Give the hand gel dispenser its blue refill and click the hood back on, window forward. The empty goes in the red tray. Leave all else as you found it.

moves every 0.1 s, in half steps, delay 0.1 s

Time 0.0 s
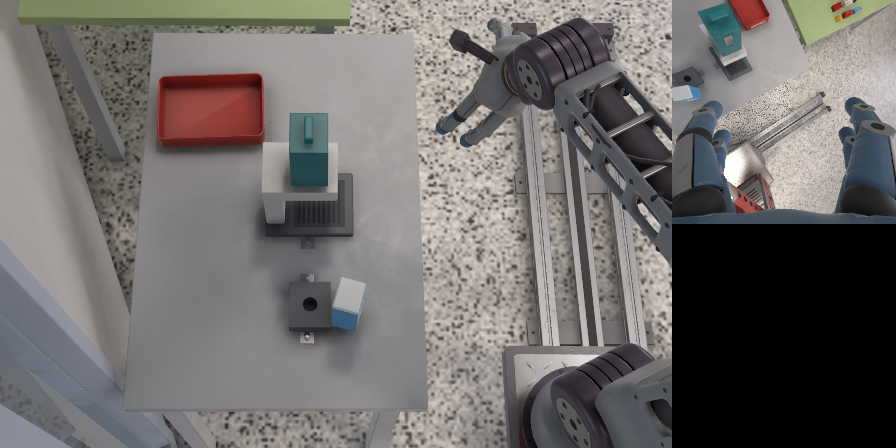C569 R556766402484588544547467582126t518426647i518574647m482574647r482426647e606704288

hold
B500505500
B500518500
B500535500
B499548500
B499551500
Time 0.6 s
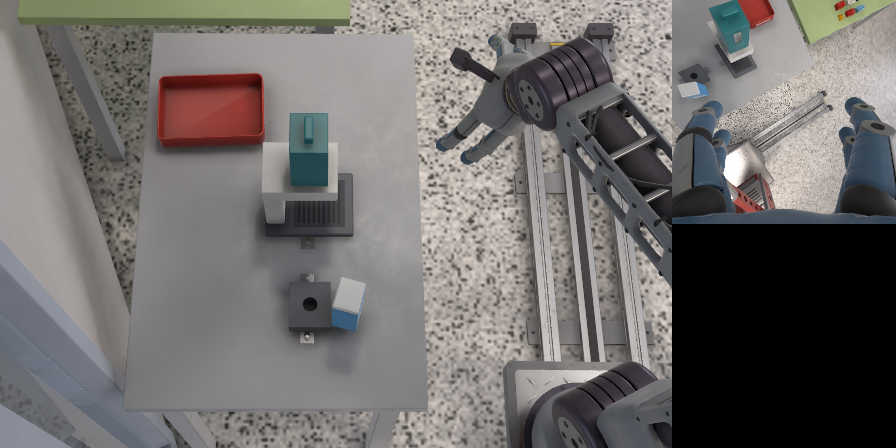C569 R556766393484588544547467582126t518426647i518574647m482574647r482426647e606704282

B500545499
B500531499
B499514500
hold
hold
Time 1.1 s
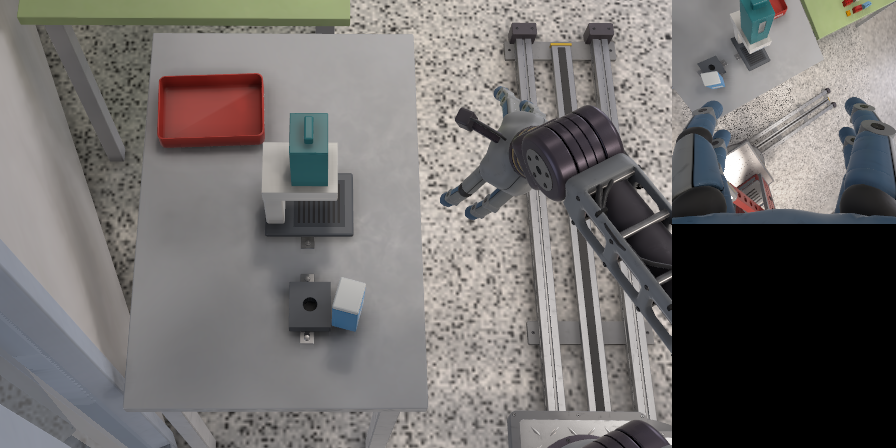C569 R556766376484588544547467582126t518426647i518574647m482574647r482426647e606704263

hold
hold
hold
R484514512499498502500t500502500i500498500m500498500r500502500
R467528525498496504500t500505500i500495500m500495500r500505500
R448542538496490509500
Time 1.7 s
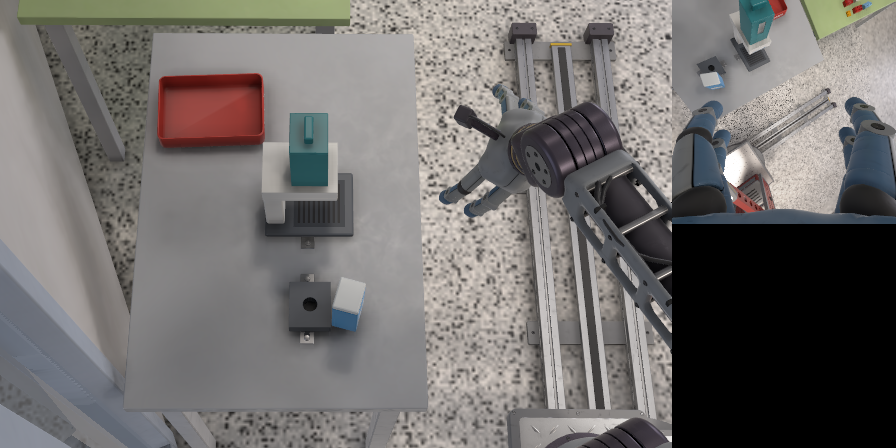C569 R555766378484588544547467582126t518427647i518573647m482573647r482427647e605704265

R441546544493482515500t500504500i500496500m500496500r500504500
R438550551491476520500t500503500i500497500m500497500r500503500
R440548550489474524500t500508502i500486503m500486503r500514503
R441548548489474524500t500499500i500500499m500500499r500500499
R440548550489472524500t500499500i500499500m500499500r500501500
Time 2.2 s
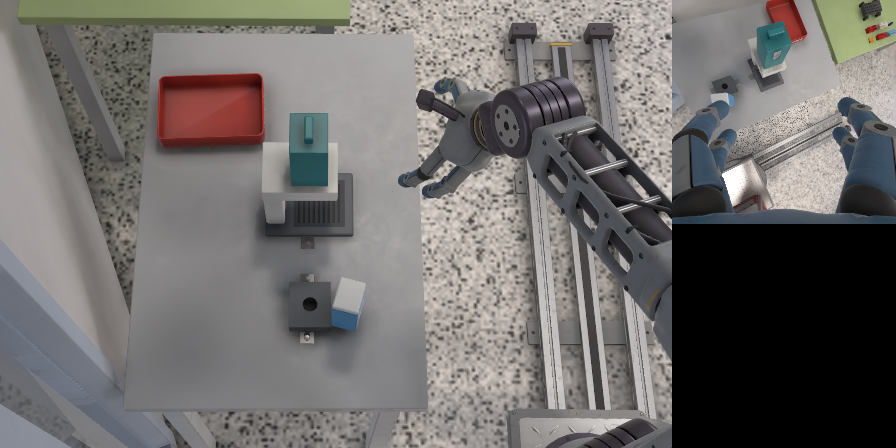C569 R540778388467588535537478590113t518435647i518564648m482564648r482436648e597703282

R439548549489472524500t500511501i500484501m500484501r500516501
R439548549489472526500t500500499i500503499m500503499r500497499
R439550547489474526500
R441550548491474525500
R440550546492476523500
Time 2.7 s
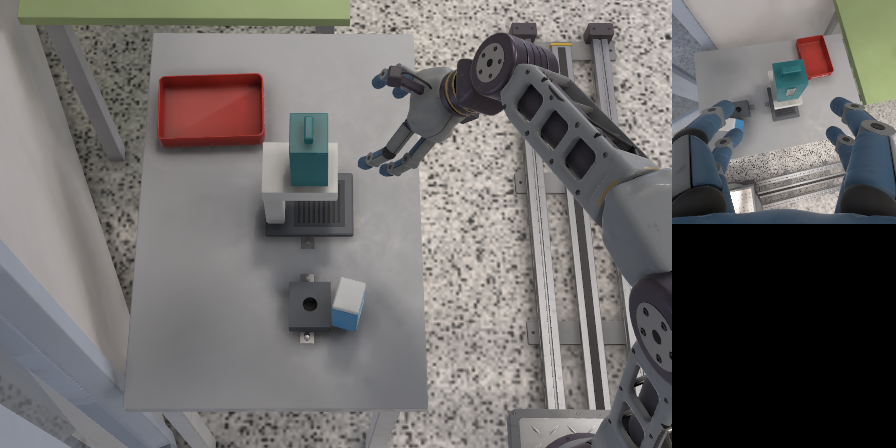C569 R525790400444581516518493598109t518436647i518561648m482561648r482439648e589706307

R443550545492480518500
R451546535494488513500
R461538524497494507500
R477522512
hold
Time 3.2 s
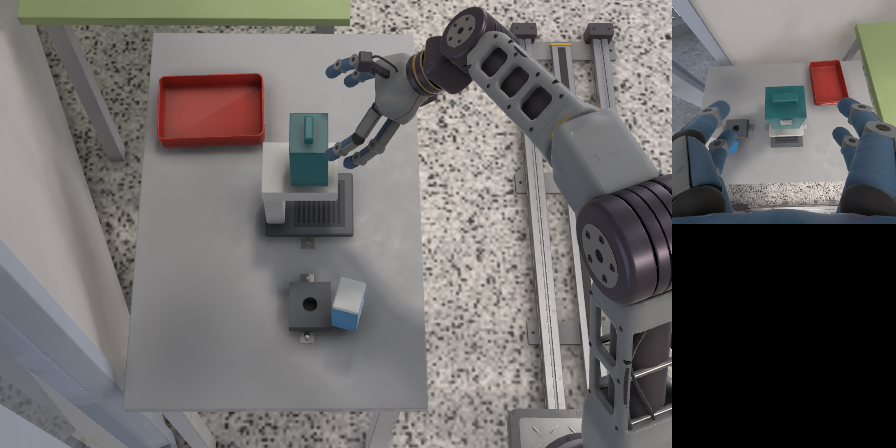C569 R511801410432573502504500600116t518434646i518566647m482566647r482434647e581715327

hold
R500500500
hold
hold
R489524500t500503500i500498500m500498500r500502500
R477548498t500507500i500495500m500495500r500505500
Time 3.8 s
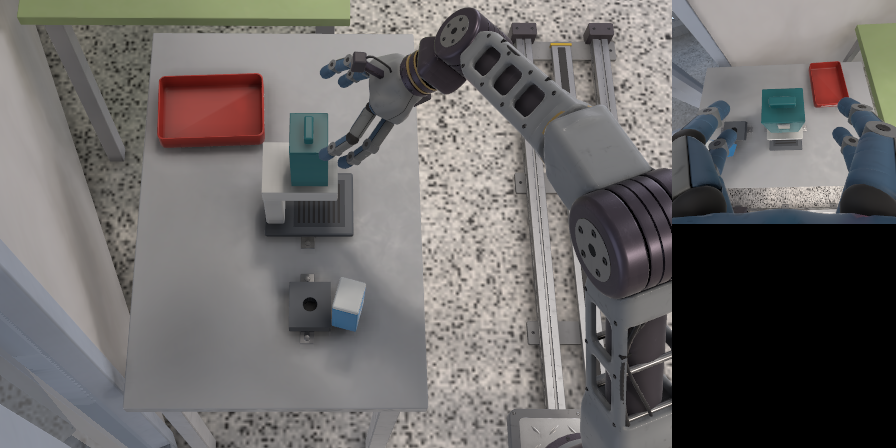C569 R510803411432573502503500600116t518434646i518566647m482566647r482434647e581716329

R467566496t500510500i500492500m500492500r500508500
R469566497t500510500i500490500m500490500r500510500
R472564498t500507500i500489500m500489500r500511500
R476552500t500505500i500489500m500489500r500511500
R482536501t500504500i500489500m500489500r500511500
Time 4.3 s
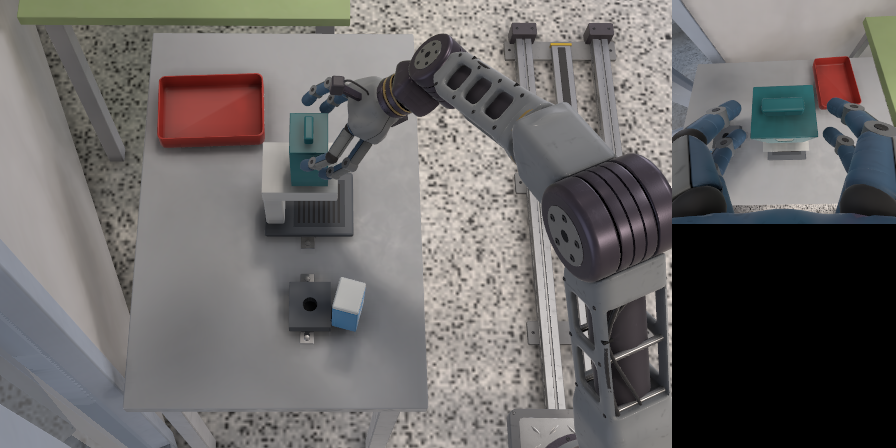C569 R503818410432573502503500600089t518447647i518552647m482552647r482448647e576721335

R488522501t500505500i500489500m500489500r500511500
R496510500t500507500i500489500m500489500r500511500
R498504499t500508500i500488500m500488500r500512500
R498502499t500509500i500493500m500498500r500499500
Rt500508500i500501500m500501500r500499500
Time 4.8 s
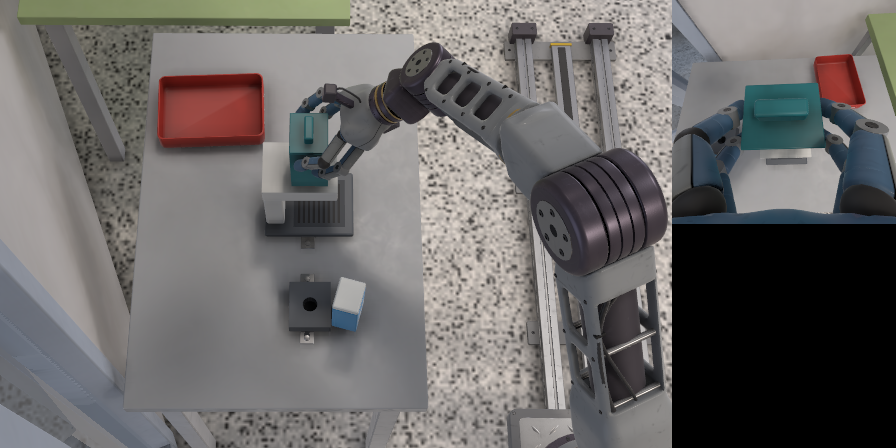C569 R501822411432573502504500600066t518457647i518539647m482540647r482459647e573723337

Ri500489499m500489499r500511499
R498502499t500522495i500465490m500464490r500535491
Rt500537488i500445476m500445476r500553478
Rt500542484i500441469m500441469r500558471
Rm500441470r500558472
R500488500t500541485i500442470
R500466500
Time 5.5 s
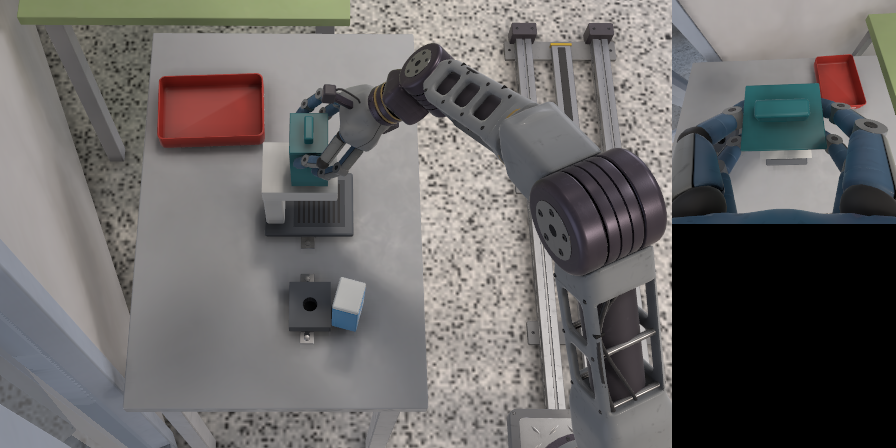C569 R500823410432573502503500600061t518461646i518538646m482539646r482461646e573723337

R500436500
R500412500
R500398500
R500396500
R501408503
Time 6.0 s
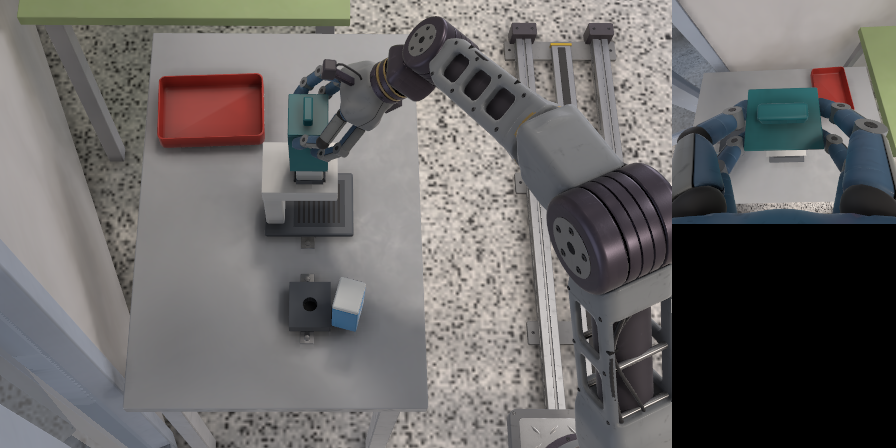C569 R500804410432573502504500600061t518461646i518538646m482538646r482461646e576718331

R504424506
R515440520
R530454542
R546472564
R559496579
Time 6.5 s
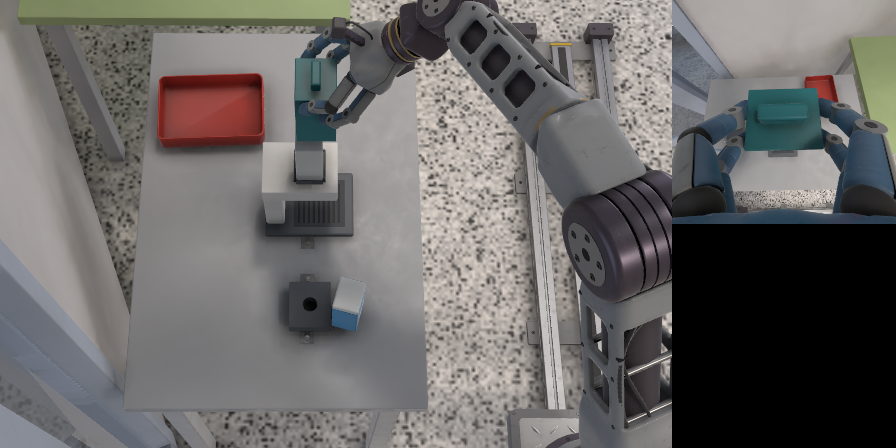C569 R505787416432573502503500600061t518461646i518538646m482538646r482461646e579716328

R560526582
R554558575
R544584559
R534600546
R525608533
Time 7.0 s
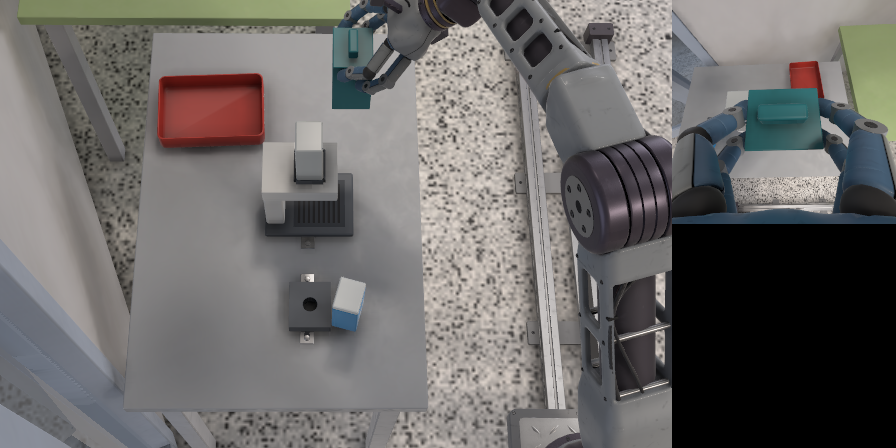C569 R518799433432573502503501600061t518461646i518538646m482538646r482461646e582725343

R518614523
R514614517
R510616513
R507616510
R506616507
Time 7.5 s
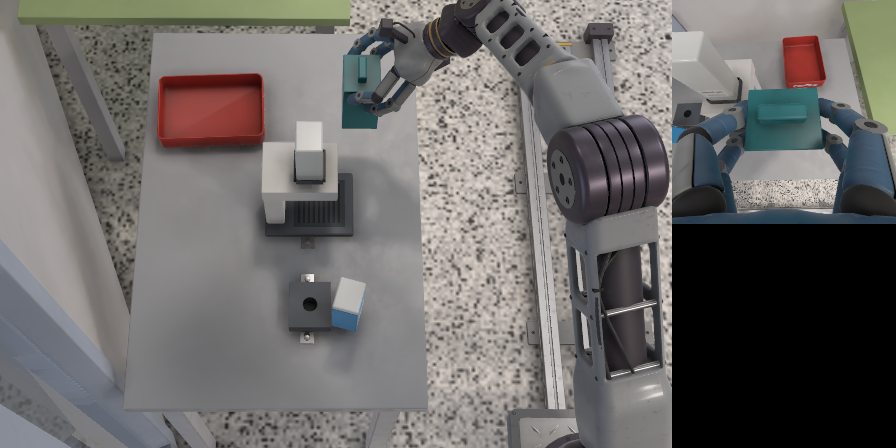C569 R522828439432573502503500600061t518461646i518538646m482538646r482461646e582735355

R505614504
R503610503
R504600502
R502586501
R502564501
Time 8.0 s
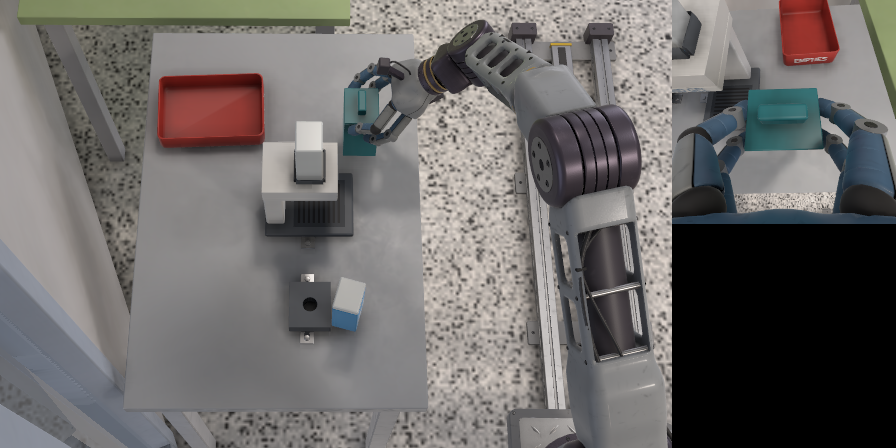C569 R523855440432573502503500600061t518461646i518538646m482538646r482461646e580749366

R500544500
R500524500
R500522500
Ri500442471m500443472
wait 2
R501514498t500522495i500467491m500467491r500533491
R501508498t500501500i500499500m500499500r500501500
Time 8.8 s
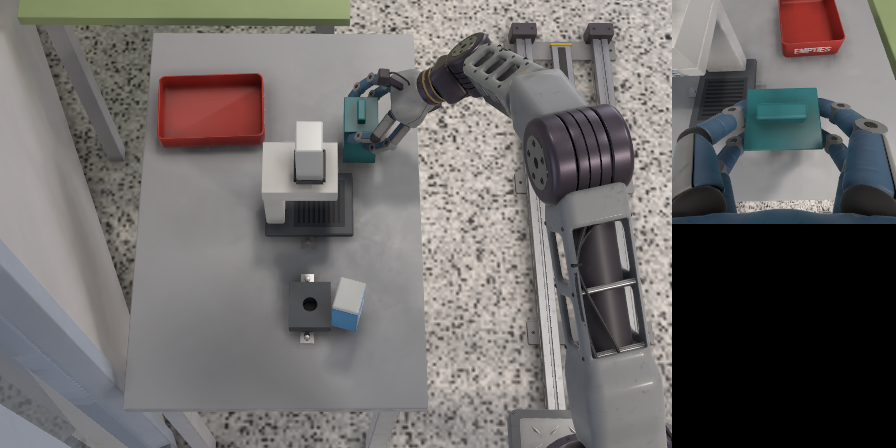C569 R523861440431573502503500600061t519461646i518538646m482538646r482461646e580753369

R500506500t500499500i500500501m500500501r500500501
Ri500501500m500501500
Rt500501500r500501500
Rt499500500r500501500
Rt500496500i500504500m500504500r500497500
Rt500492500i500509500m500509500r500492500
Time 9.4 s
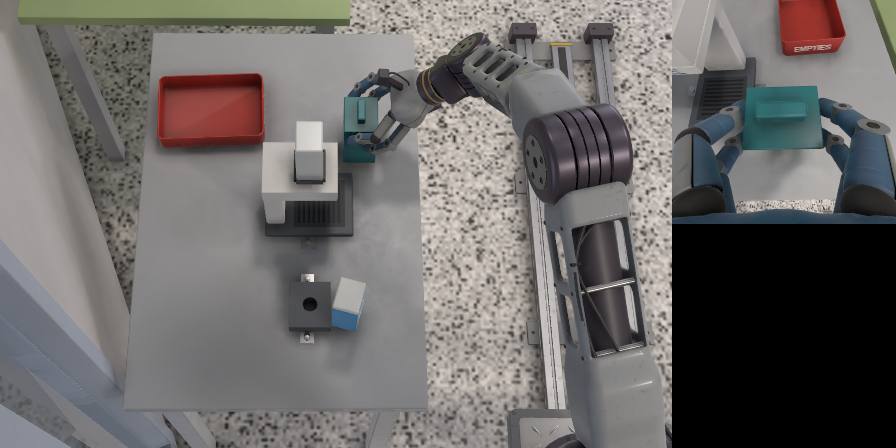C569 R523862440432573502503500600066t519458646i518540646m482541646r482458647e579753369

Ri500510500m500509500r500492499
Rt500497500i500505500m500505500r500495500
Rt500501500i500500501m500500501r500501500
R503482499t500498500i500502500m500502500r500498500
R507456499t500494500i500506500m500506500r500495500
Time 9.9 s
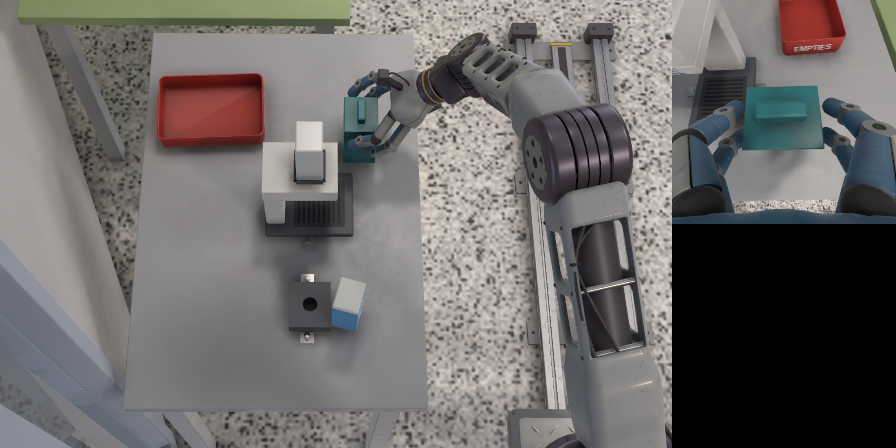C569 R523862440432573502503500600082t519451646i518549647m482549646r482451647e579753369

R511424496499500502500t500491501i500509500m500509500r500491500
R509402489
R504390476500500504500t500497500
R494386464501500507500
R486392452500500509500
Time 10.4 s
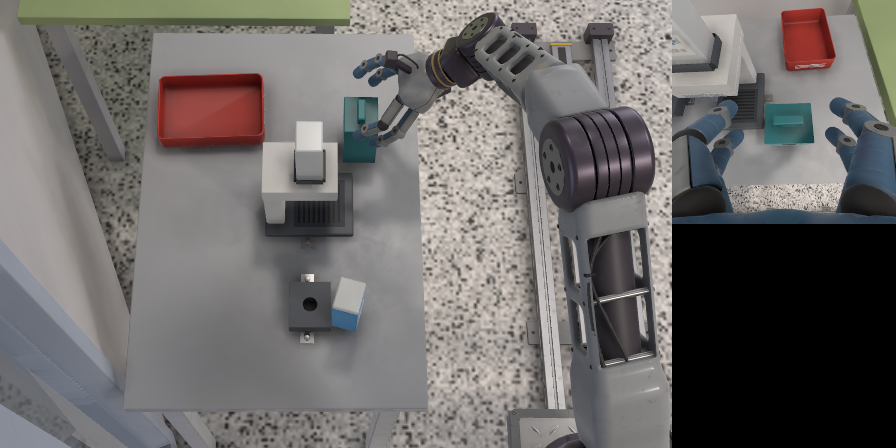C569 R525843437431572502504500600099t519442647i518557647m482557647r482443647e582742361

R478396442499500508500
R472404435499500508500
R468408431500498509500
R467418432500498509500
R468428435
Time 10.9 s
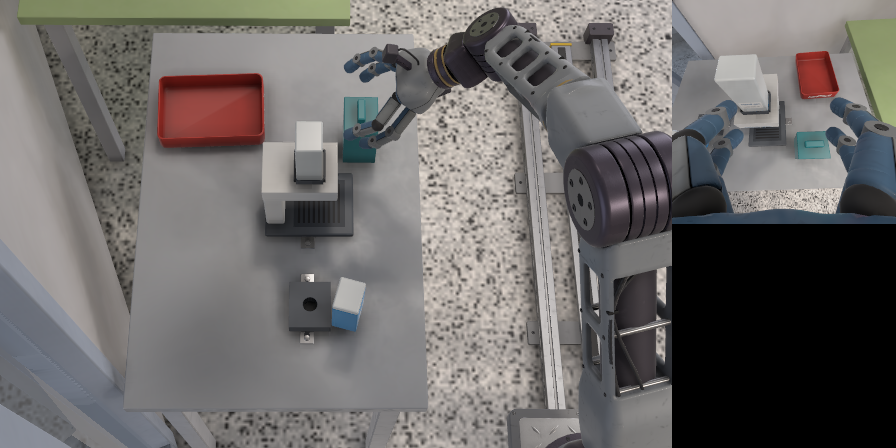C569 R519817423426567503504500600099t519442647i518558647m482558647r482443647e583725343

R469446447498500504500
R469464456
R479482473
R489494486
hold
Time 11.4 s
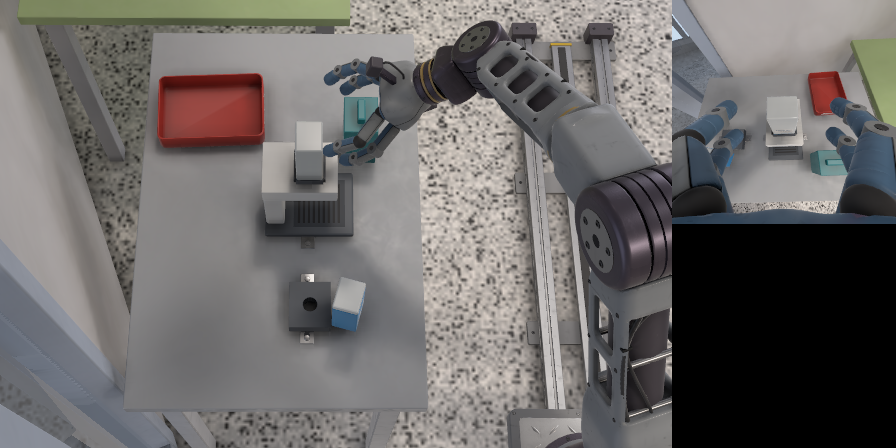C569 R511805410424565503504500600099t519442647i518558647m482558647r482443647e582717330

R500502500
hold
R497504501t500505500i500499500m500498500r500502500
R488526501t500508500i500495500m500495500r500506500
R476550500t500511500i500492500m500492500r500509500
R470568500t500509500i500490500m500490500r500511500
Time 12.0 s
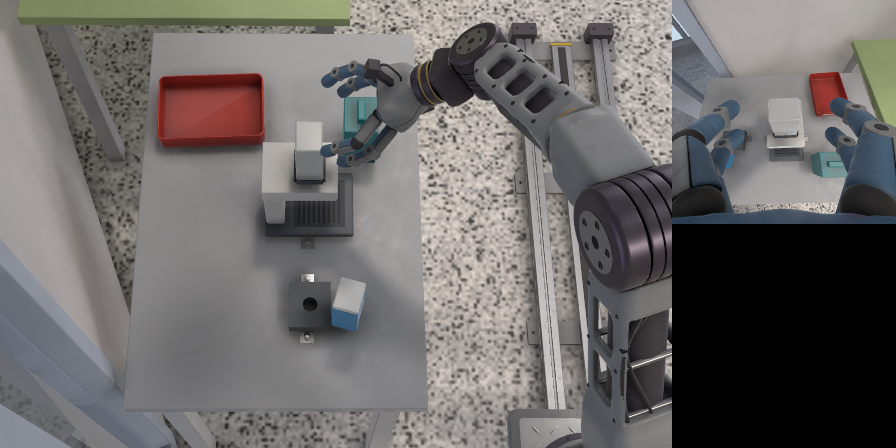C569 R510806410424565503504500600093t519447647i518556647m482556647r482445647e582717331

R468570499502498501500i500489500m500489500r500511500
R471564500t500503500i500489500m500489500r500511500
R476552500t500504500i500489500m500488500r500511500
R483536499t500505500i500489500m500488500r500511500
R489522500t500507500i500488500m500488500r500512500
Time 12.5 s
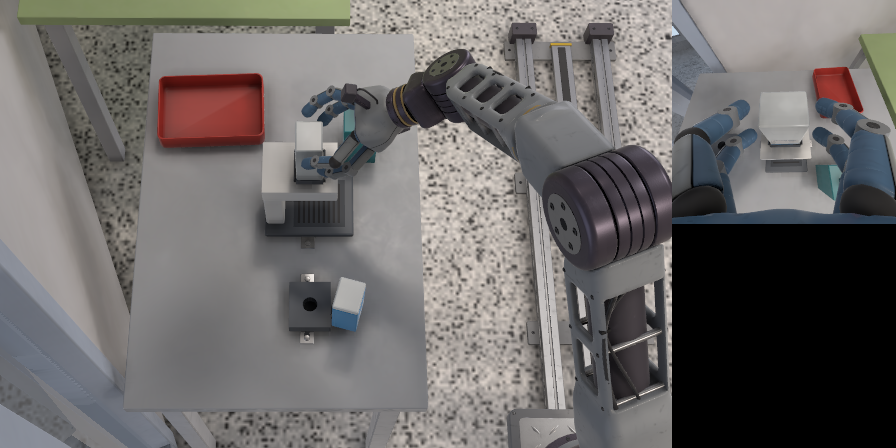C569 R503822410423564502503500600067t519457647i518540647m482540647r482461647e576723339

R496510500t500508500i500488500m500489500r500512500
R497506501t500510500i500488500m500500499r500499500
Rt500511500i500501499m500501499
Rt500501500i500496499m500497499r500504499
R500500500t500516495i500471490m500472492r500529491
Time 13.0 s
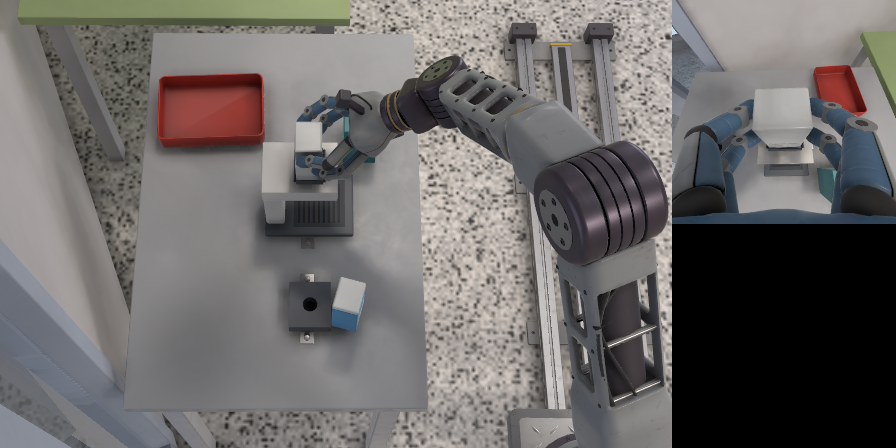C569 R501825410423564502503500600048t519467647i518531648m482533646r482466647e575725341

Rt500531488i500450476m500452478r500547479
Rt500541480i500443464m500444466r500556466
Rm500445467r500556467
R500494500
R500474500t500539481i500444465
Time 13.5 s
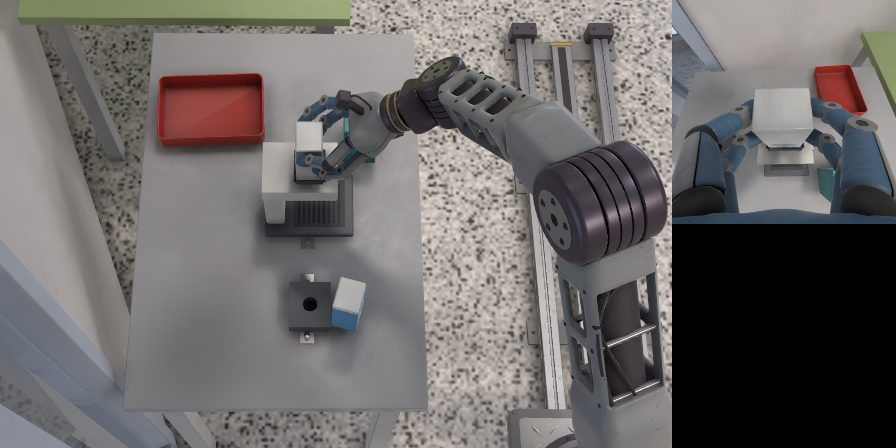C569 R501825410424564502503500600044t519469646i518529647m482530646r482469646e575725341

R500450500
R499430502
R495426506503498499500
R480434524510492498500
R463454543522482499500
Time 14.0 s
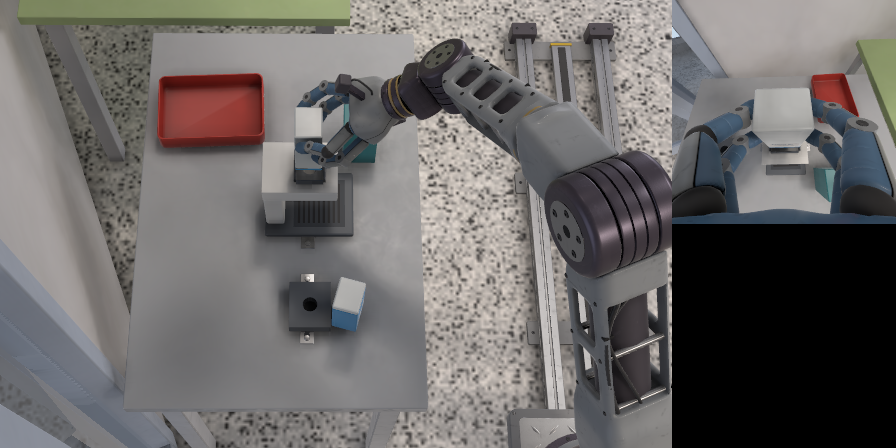C569 R501813411424564503502499600044t519469646i518530647m482530646r482469646e577721335

R452482558540468498500
R448502562556454497500
R450522563567446493500
R452532558571442492500
R456538550574438491500
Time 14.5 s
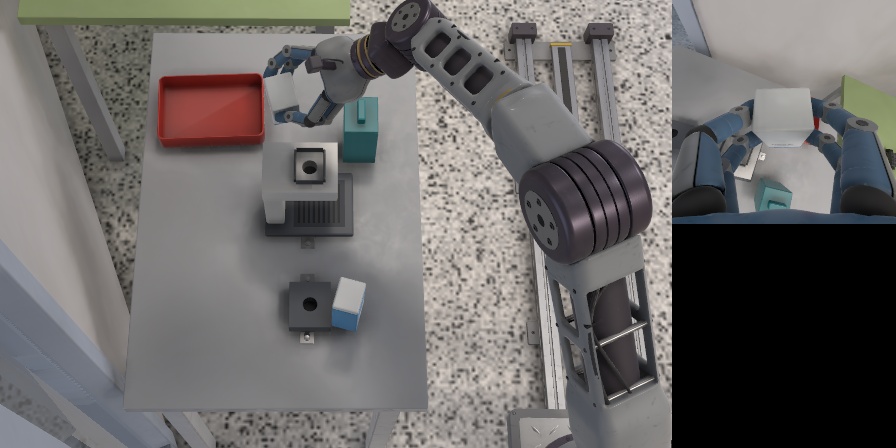C569 R490809424426567504472464589044t519469646i518530647m482530646r482469646e571728343

R460542550574438491500
R462548546572436491500
R463552545572436491500
R463554543570436490500
R466556542571436488500
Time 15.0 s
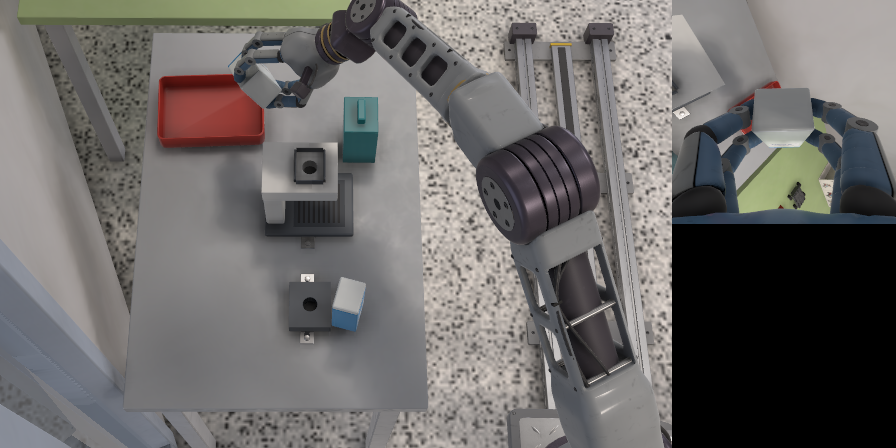C569 R480820437429570507433430526044t519469646i518530647m482530646r482469646e562741353

R468560538569434487500
R468560536569432487500
R471562535567432486500
R471562535567432486500
R472566533566432486500
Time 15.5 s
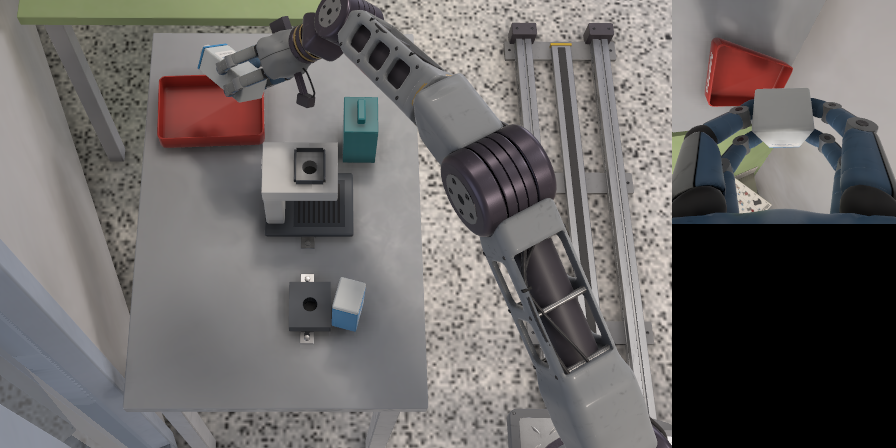C569 R472835447433574510434448446044t519469646i518530646m482530646r482469646e555756362

R472570533563432487500
R472576533556440488500
R475578532546452490500
R478572525529468493500
R485558519515484496500
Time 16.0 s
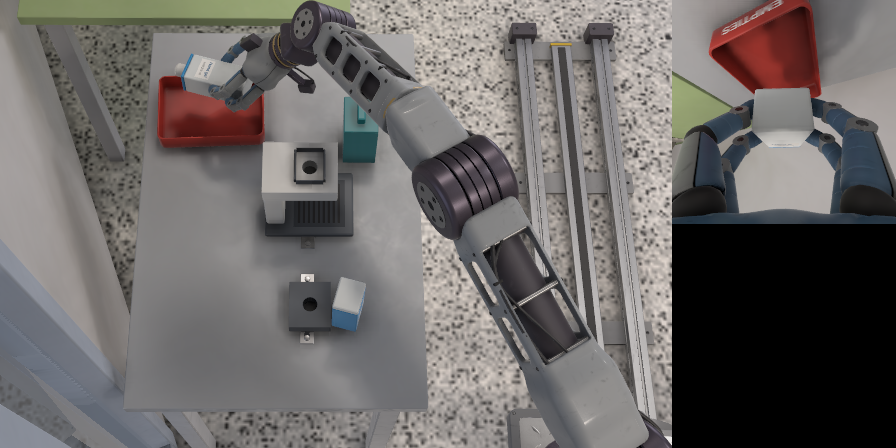C569 R466853455437576512473493404044t519469646i518530646m482530646r482469646e548777368

R492532512507494499500
hold
R500498500
R500502500
hold
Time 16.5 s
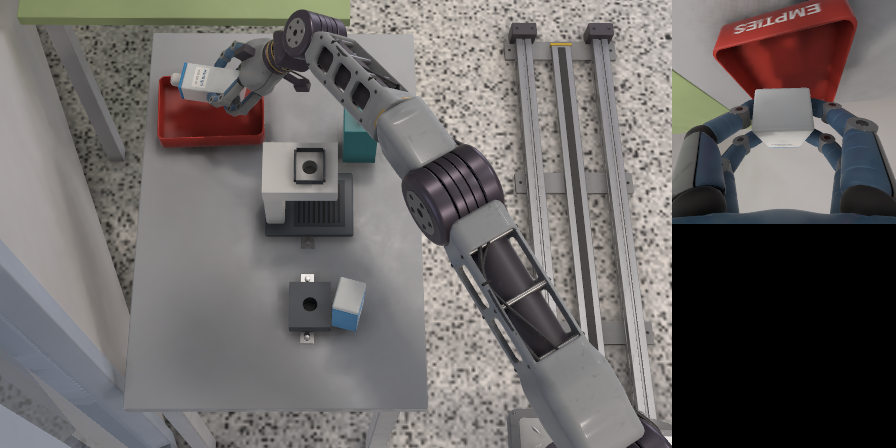C569 R464861458437577513481501402044t519469646i518530646m482530646r482469646e547786370

R499516502499500502500
R499538502498500504500
R499562502
R500566500
R498562499
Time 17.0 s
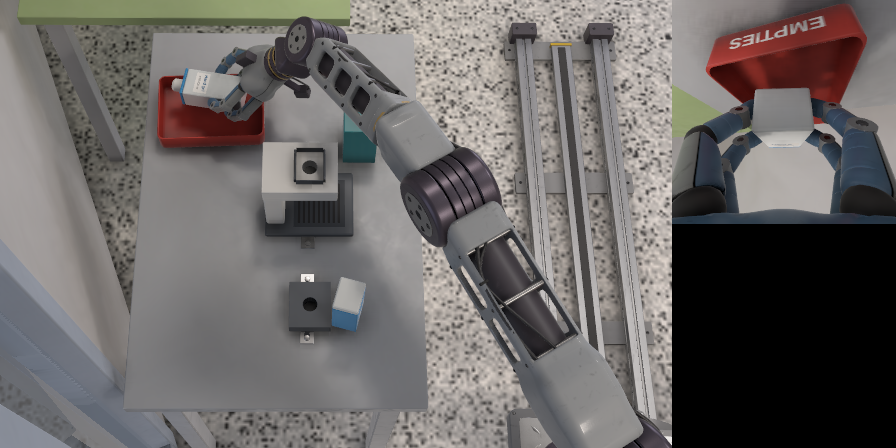C569 R463866458436576512481500402044t519469646i518530646m482530646r482469646e547791371

R500550500
R500534500
hold
hold
R500506500t499529489i500457480m500458481r500543481
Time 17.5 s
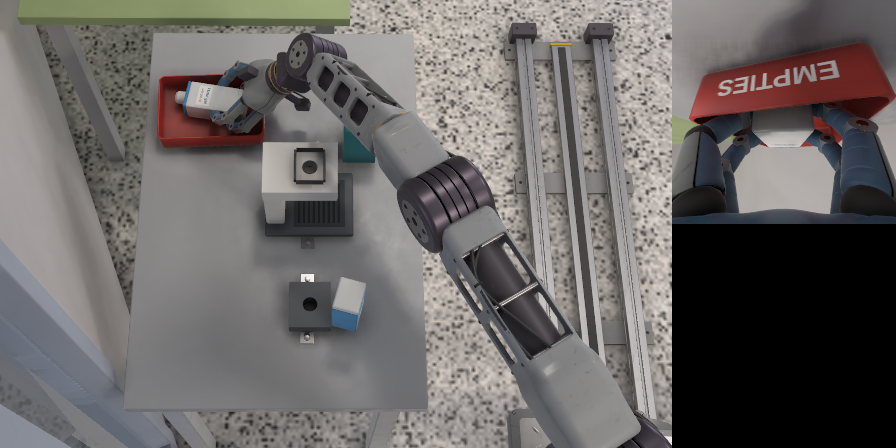C569 R463877458436576513481500402044t519469646i518530646m482530646r482469646e546798372

R500502500t500509498i500486497m500486497r500514497
Rt501500500i500500501m500500501r500500501
Rt501500500
Rt500499500i500499500m500499500r500500499
Ri500500499m500500499r500500499
Rt500497499i500502499m500502499r500498499
Rt500495500i500506499m500506499r500496500
Ri500507500r500495501
R500498500t499499501m500503500r500498500
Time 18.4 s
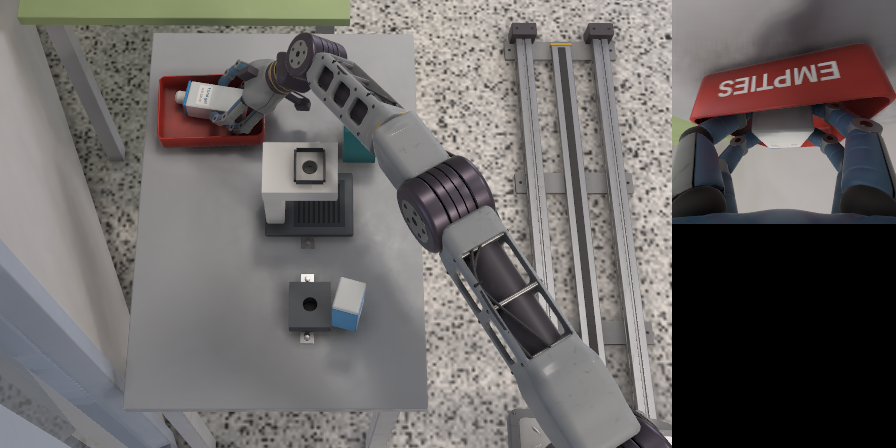C569 R463877458436576512481500402053t519464645i518533646m482534646r482465646e546799372

R500476500t499496501i500508500m500504501r500496500
R500446500t500492501i500510500m500506501r500494500
R502408496497502501500t500490500i500509500m500509500r500491500
R505388489493508501500t500490500i500508500m500511500r500489500
R513374471482522505500t500490500i500509500m500511500r500489500
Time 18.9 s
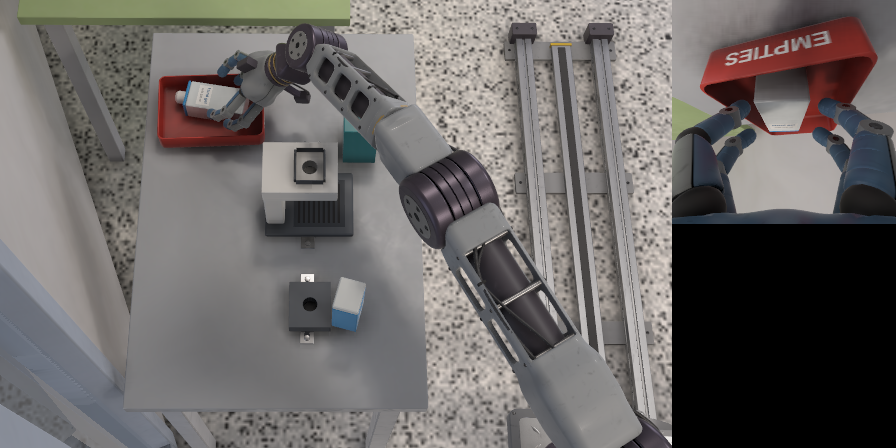C569 R463870458436576513481500402072t518457647i518545647m482542647r482458647e547791371

R521376453468538508500t500489500i500510500m500511500r500488500
R530386437454556510500t500493500m500508500r500492500
R535400428442568511500t500497500
R537414418436574515500
R538426414435576517500
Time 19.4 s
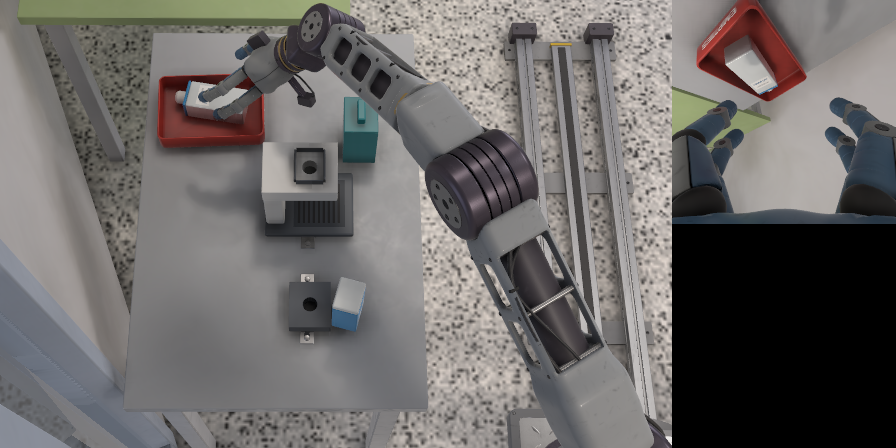C569 R469839446435574514448469421099t518442647i518557647m482557647r482443647e552757360

R541438409434576516500
R544446406434574516500
R546456402434574516500
R548464399433574518500
R547476394433572518500
